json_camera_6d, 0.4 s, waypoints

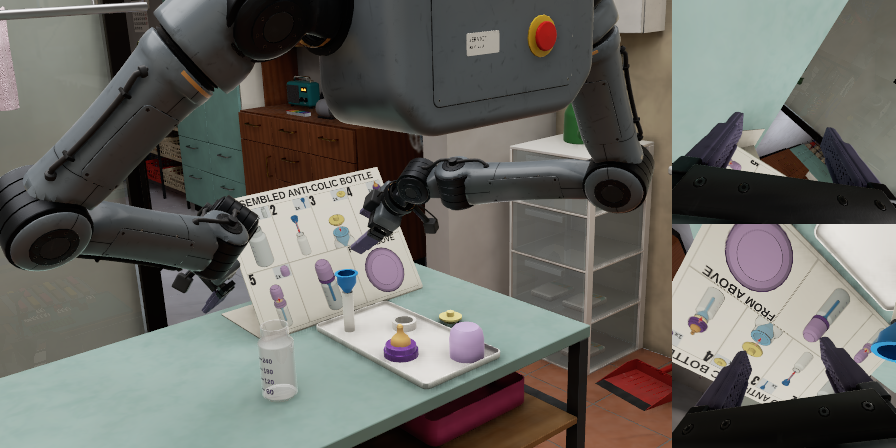R 57 12 1595, -47 44 76, -22 78 -59, 83. L -251 101 1320, -43 48 76, -68 -73 8, 94. Base. Camera 654, -6 -96 -28
{"right": {"position": [0.057, 0.012, 1.595], "rotation": [0.854, 0.443, 0.271, -0.218, 0.779, -0.588], "gripper": 0.083}, "left": {"position": [-0.251, 0.101, 1.320], "rotation": [-0.595, 0.478, -0.646, -0.676, -0.733, 0.081], "gripper": 0.094}, "base": [0.000, 0.000, 0.000]}

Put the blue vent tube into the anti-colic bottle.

{"right": {"position": [0.037, 0.001, 1.562], "rotation": [0.691, 0.242, 0.682, 0.153, 0.872, -0.465], "gripper": 0.077}, "left": {"position": [-0.220, 0.119, 1.288], "rotation": [-0.897, 0.069, -0.436, -0.165, -0.969, 0.185], "gripper": 0.094}, "base": [0.000, 0.000, 0.000]}
